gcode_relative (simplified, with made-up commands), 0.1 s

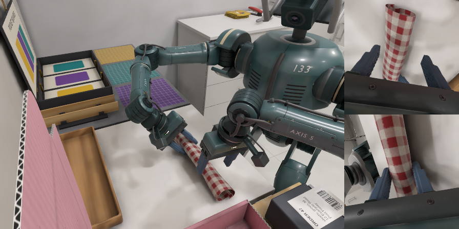R 399 -117 35, -53 43 -73, 69 -28 -67, 38. L 449 13 84, 2 -23 -97, 92 -38 11, 75. Base. Camera 833 230 553, -58 -57 -58, -69 72 0

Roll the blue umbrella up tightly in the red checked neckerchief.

T1 G91 G1 X5.2 Y-2.0 Z2.0 A0.1 B0.2 C0.0 S57.1
T2 G91 G1 X1.6 Y-0.6 Z-2.3 A-0.7 B-1.4 C0.0 S75.1
